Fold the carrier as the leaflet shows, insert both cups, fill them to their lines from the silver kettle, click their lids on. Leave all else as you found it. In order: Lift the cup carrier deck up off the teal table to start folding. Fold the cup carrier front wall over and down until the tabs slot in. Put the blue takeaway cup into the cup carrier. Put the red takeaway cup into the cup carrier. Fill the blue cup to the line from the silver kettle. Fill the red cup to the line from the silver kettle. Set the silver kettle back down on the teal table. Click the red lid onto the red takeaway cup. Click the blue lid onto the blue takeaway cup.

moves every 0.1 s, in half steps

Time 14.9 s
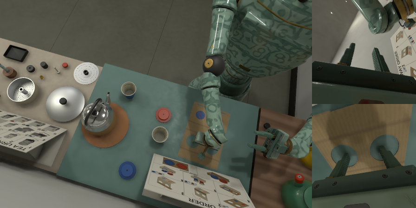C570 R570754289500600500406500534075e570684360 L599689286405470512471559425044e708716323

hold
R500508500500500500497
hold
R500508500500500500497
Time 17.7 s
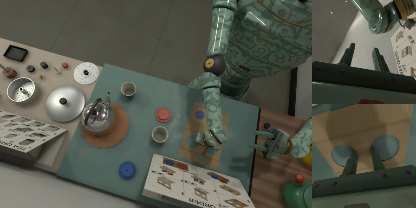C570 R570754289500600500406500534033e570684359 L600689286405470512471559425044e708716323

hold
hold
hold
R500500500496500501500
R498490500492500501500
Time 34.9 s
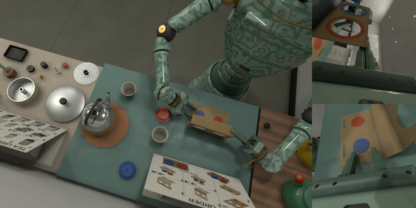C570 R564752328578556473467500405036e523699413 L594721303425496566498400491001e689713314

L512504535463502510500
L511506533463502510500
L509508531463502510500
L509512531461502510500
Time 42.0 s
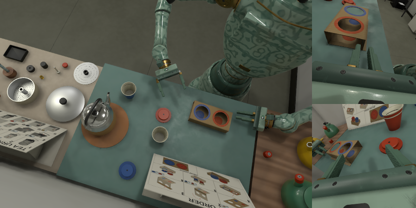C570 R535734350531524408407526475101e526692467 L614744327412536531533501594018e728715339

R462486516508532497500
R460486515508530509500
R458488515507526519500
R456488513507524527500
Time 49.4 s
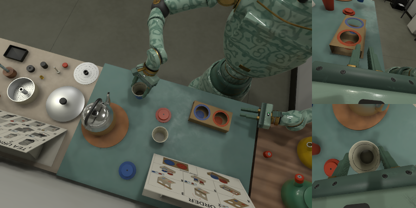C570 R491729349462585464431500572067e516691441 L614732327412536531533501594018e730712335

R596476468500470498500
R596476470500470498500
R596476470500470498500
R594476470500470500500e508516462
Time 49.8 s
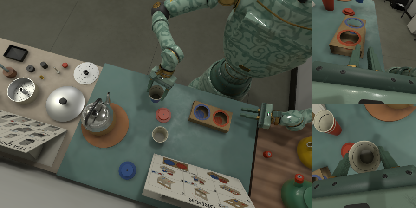C570 R513724341473585455415500552067e516693436 L614732327412536531533501594018e730712335

R594474470500470500500e509516458
R597476472502468500500e509514454
R597476472500468500500
R595476472500470498500
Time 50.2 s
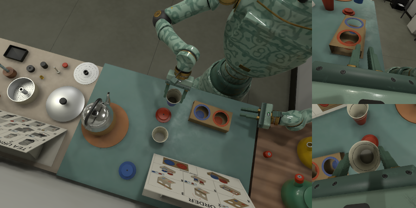C570 R531719336482585451406499534067e518696426 L614732327412536531533501594018e730712335

R593476473500472498500
R585478474500474500500
R564482481500478500500
R541488489500486498500
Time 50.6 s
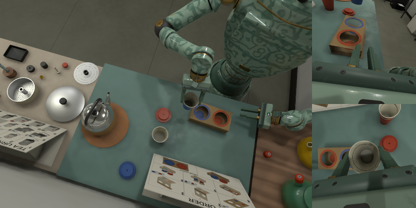C570 R551714329493585448401499512067e520696414 L614732327412536531533501594018e730712335

R519494495
R506498499500498500500
R500500500
hold
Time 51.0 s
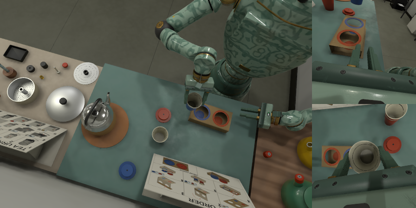C570 R554713328495585448400500509067e521696413 L614732327412536531533501594018e730712335

hold
B498496505
B494490513
B490483523
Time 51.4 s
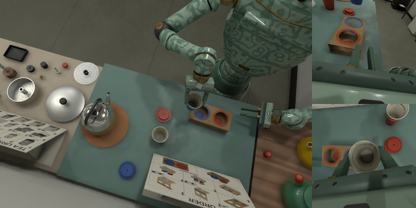C570 R554714329496585448400500507067e520696412 L614732329411536529531500595018e731712339

B486476531
L500498502 B483469539
B481464546
B479460552
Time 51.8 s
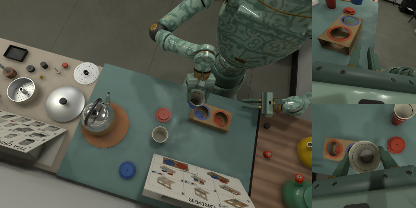C570 R558713332503585448400500495067e514696411 L617732340408536518519501598018e732712361

B477456556
B476454558
B476454558
B477455557
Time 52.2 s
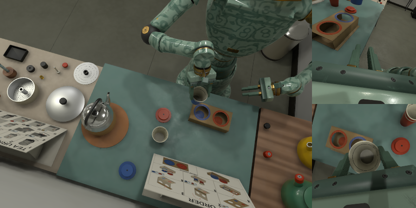C570 R561713337512585449403500478067e505696407 L619732355407536502502501600018e728712395

B478457555
B479460552
B480464546
B483470539
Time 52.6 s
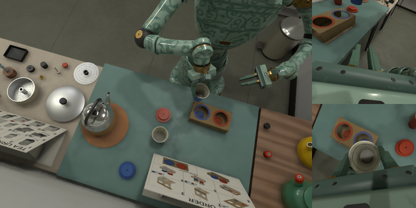C570 R564713341519585451407500463067e497696402 L618732367407536488487501599018e720712424

B487476531
B491483522
B494490513
hold
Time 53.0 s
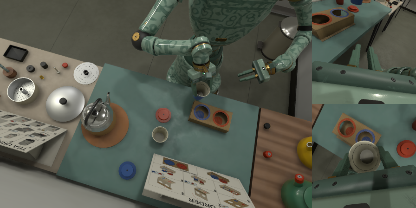C570 R565713343522585452409500458067e494696399 L617732372408536482481501598018e714712437

hold
hold
hold
hold
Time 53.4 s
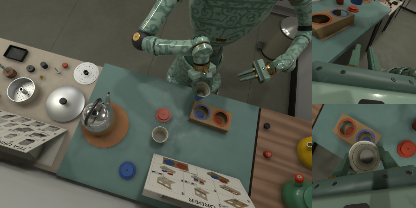C570 R565713343522585453409500458067e494696399 L617732372408536482481501598018e714712437

hold
hold
R503504491
R507510483
R515520465
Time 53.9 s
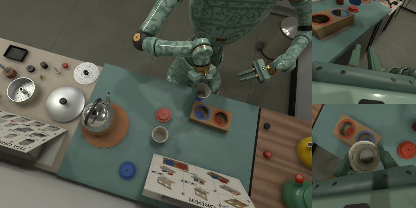C570 R565714341522585453409500458067e495697398 L617732372408536482481501598018e714712437

R522526452
R523530445
R522532448
R518534459
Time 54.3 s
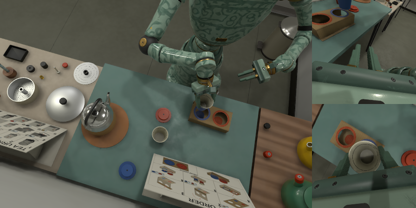C570 R570720331522586453409500458067e503700395 L617732372408536482481501598018e714712437

R514534471
R508536485
R503540493
R500540500e507522517
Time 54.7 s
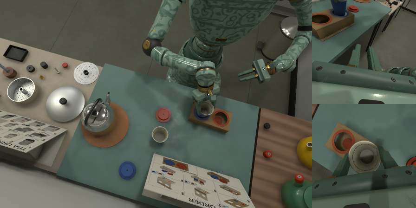C570 R572729325522585453409500458067e506703395 L617732372408536482481501598018e714712437

R500540500
R500534500
R500526500
R498516502
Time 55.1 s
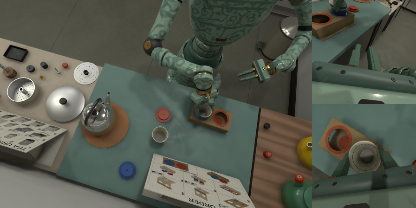C570 R572736325522585453409500458067e507706398 L617732372408536482481501598018e714712438

R498510502
hold
R500500500500500500527
hold
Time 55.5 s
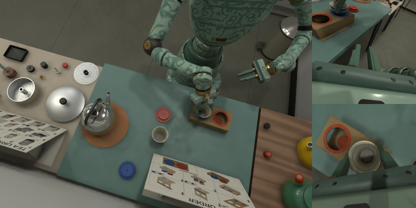C570 R572738325522585452409500458067e507707399 L617732372408536482481501598018e714712438

hold
hold
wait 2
R499490504
R497476509
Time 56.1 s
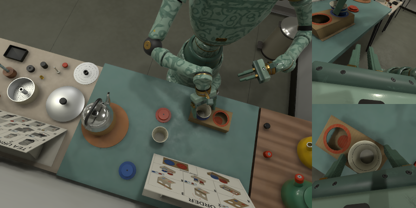C570 R572737326522585452409500458094e507707399 L617732372408536482481501598018e714712438

R492458511
R484442511498502500507
R465436498494508499500
R444438481491514497500
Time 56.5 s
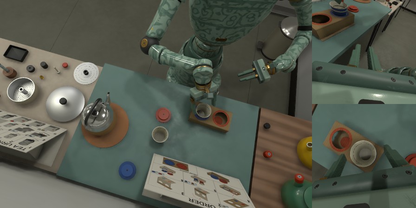C570 R568726327521584450408499460094e502702398 L617732372408536482481501598018e714712438

R423450464491520497500e467480507
R409462454492526499500e469482509
R400476449494530501500e473482508
R396484448496532501500e477482506
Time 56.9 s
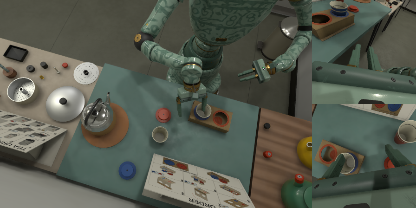C570 R549718318512581442403498478101e496698399 L617732372408536482481501598018e714712438

R397494450500532500500e482484503
R397502450502532500500e488486498
R401512453504534499500
R412522460506532499500
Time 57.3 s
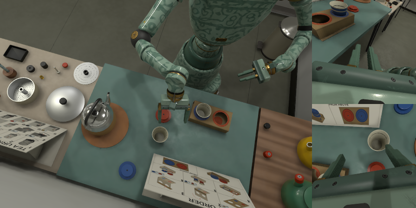C570 R527719307498582443400499502101e493695399 L617732372408536482481501598018e714712438

R437524472506524497500
R463520484504516497500
R483512495502508500500
hold
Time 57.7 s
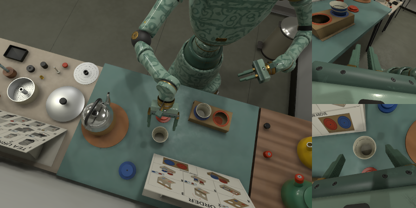C570 R517723303493584446401501515101e494694398 L617732372408536482481501598018e714712437

hold
hold
hold
R501508496
R500522490
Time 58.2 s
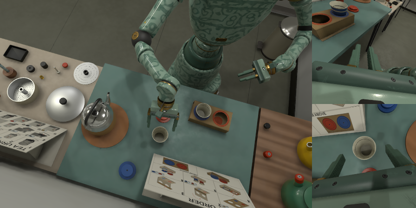C570 R517724303492584446401500515101e494694397 L617732372408536482481501598018e714712437

R499540482
R498552476
R498552474
R498546476500500500497
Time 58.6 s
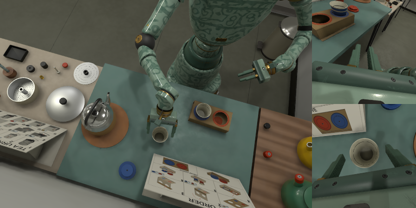C570 R517735297492584446401500515099e498696396 L617732372408536482481501598018e714712437

R497532482
R498518490498500500497
R499506496
R500500500500500500497
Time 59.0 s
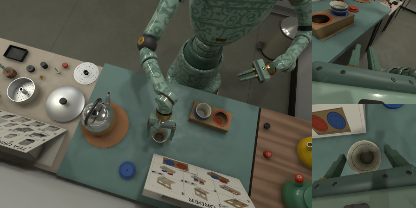C570 R517739295492584446401500515095e500697394 L617732372408536482481501598018e714712437

hold
R500500500500500500497
hold
R500498502500500500497
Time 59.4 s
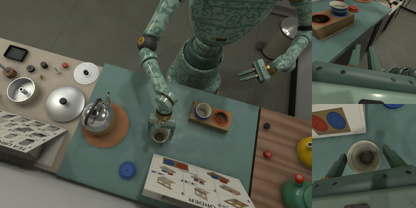C570 R517739295492584446401500515086e501697394 L617732372408536482481501598018e714712437

R500498502
R500498500500500500497
R500500500
R500500500500500500497
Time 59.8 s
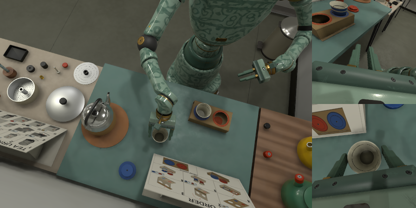C570 R517739295492584446401500515080e501697394 L617732372408536482481501598018e714712437

hold
R500498502500500500497
hold
R500498502500500500497
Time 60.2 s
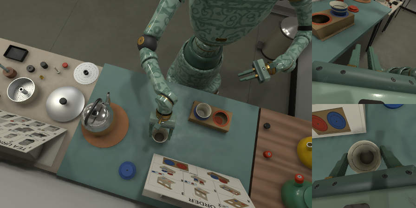C570 R517739295492584446401500515074e500697394 L617732372408536482481501598018e714712437

hold
R500500500500500500497
hold
R500498500498500500497
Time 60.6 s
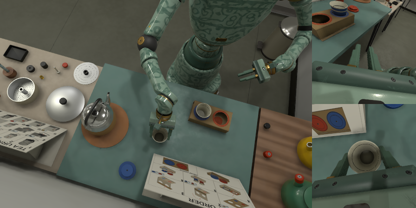C570 R517739295492584446401500515071e501697394 L617732372408536482481501598018e714712437

hold
hold
R500500502500500500497
hold
hold
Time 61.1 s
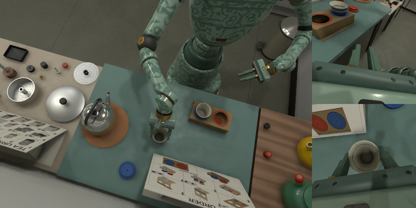C570 R517739295492584446401500515067e500697395 L617732372408536482481501598018e714712437

hold
R500490500
R502476502
R511454504500496500500
R522436513500492500500
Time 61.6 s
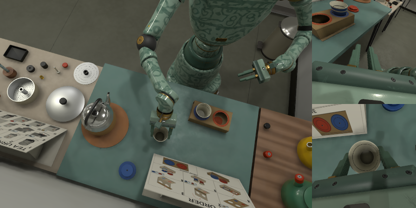C570 R518734296493584446401500514067e499696394 L617732372408536482481501598018e714712437

R542426521500488500500
R562426532500484500500
R578434540502480500500
R586446545502480500500e509498492
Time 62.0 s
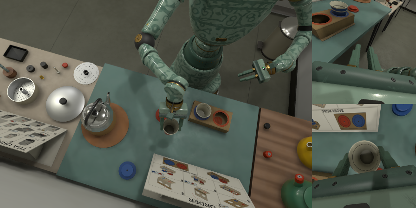C570 R530719302499584445400500502067e498693393 L617732372408536482481501598018e714712437

R591456548500480500500e515504491
R596464551500480500500
R600472552502480500500
R602482554502480500500
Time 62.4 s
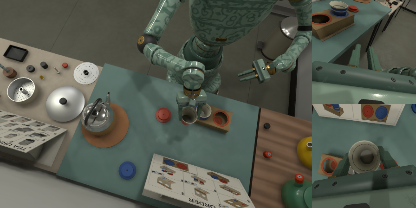C570 R550711312506584445401500488067e501694391 L617732372408536482481501598018e714712437

R602490554502480500500
R600496554500480500500
R600506552500480500500e543518489
R598520551502480500500e548526494
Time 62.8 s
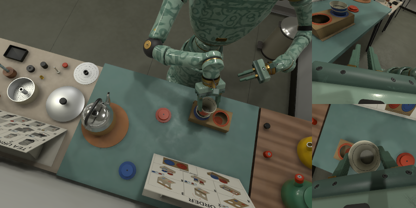C570 R571710323514584447404499474067e509696388 L617732372408536482481501598018e714712437

R587536547502480500500
R574546541500482500500
R552542530500486498500
R529532517500490498500
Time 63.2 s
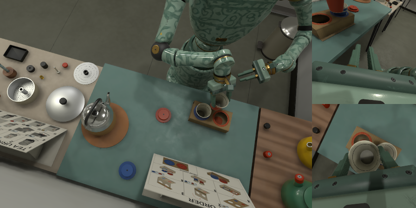C570 R587719331521584449408500462067e516702389 L617732372408536482481501598018e714712438

R511518508
hold
hold
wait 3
R498498500
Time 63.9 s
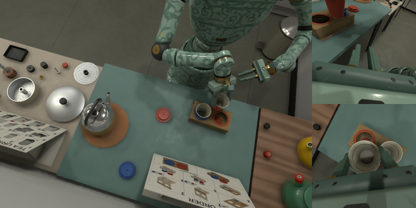C570 R589721332522584450408500460067e517703390 L617732372408536482481501598018e714712438

hold
hold
R500498500
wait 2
R505500491
R511502478
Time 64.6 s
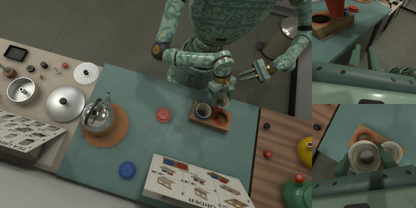C570 R589721331522584450408500460067e517703390 L617732372408536482481501598018e714712438

R519504458
R525506445
R523512445
R519520458
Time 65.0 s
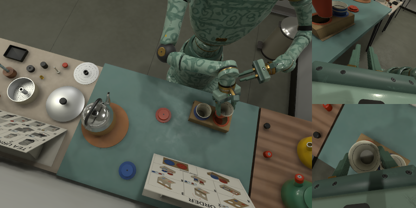C570 R593722322522584450408500460067e523700386 L617732372408536482481501598018e714712438

R512530474
R506538489
R502544498e506520513
R500542500e504520513
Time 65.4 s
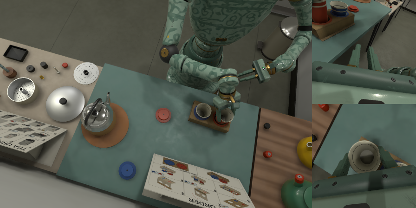C570 R595729317522584450409500460067e526702386 L617732372408536482481501598018e714712438

R500538500e502516512
R500530500
R500520502
R500510502
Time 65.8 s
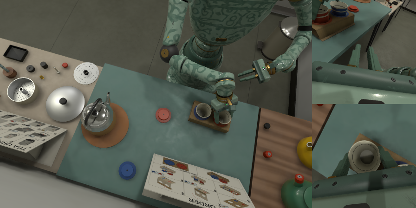C570 R595737317522584450408500460067e526705388 L617732372408536482481501598018e714712437

R500502500
R498500500500500500528
hold
hold
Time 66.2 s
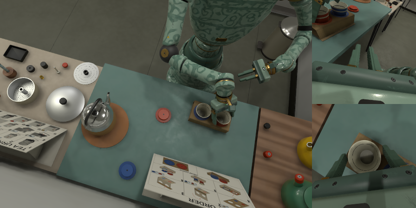C570 R595738317522584450408500460095e526705389 L617732372408536482481501598018e714712437

hold
hold
hold
R499488504
R497476509
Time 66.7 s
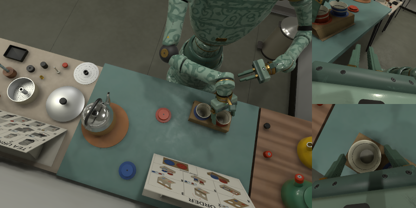C570 R595736318522584450409500460095e526705388 L617732372408536482481501598018e714712437

R492460513
R482448515500502500497
R462442512500506500500
R438442508500510500497
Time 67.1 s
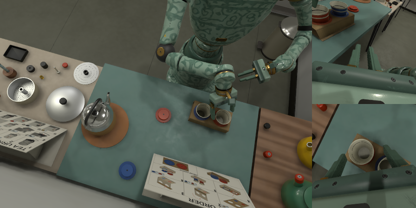C570 R591727320521583449408500461092e522703388 L617732372408536482481501598018e714712438

R417448503500514500500
R405456499500516500497e439488514
R396464497498518500500
R392468497498518500497
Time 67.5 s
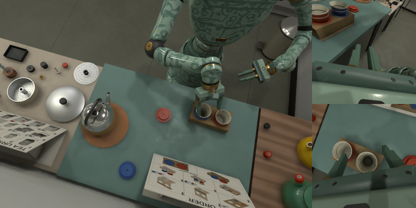C570 R568717321515583446404500474083e509700391 L617732372408536482481501598018e714712437

R392468497498518500500
R392470497500518500497
R392472497500518500500e442480532
R392472497498518500497
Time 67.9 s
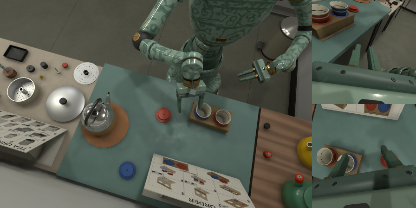C570 R545710320508582444401500487077e495695397 L617732372408536482481501598018e714712437

R392474497498518500500
R392476497498518500497
R392476497498518500500
R392476497498518500497
